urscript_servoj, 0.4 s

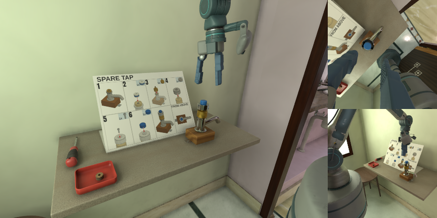R joints 13 30 100 -6 58 -125, 532 -138 262, -16 -6 -99, -89 -43 17, 60. Torso joints 262. Base. Camera 98 324 381, 82 -46 -36, -48 -88 2
servoj([0.2237, 0.5263, 1.7412, -0.1111, 1.0127, -2.1819])
rq_move(84)
set_torso([0.262])
set_base([0.000, 0.000, 0.0000])

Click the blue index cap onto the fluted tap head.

servoj([0.2311, 0.4513, 1.8149, -0.1190, 1.0237, -2.1857])
set_base([0.000, 0.000, 0.0001])
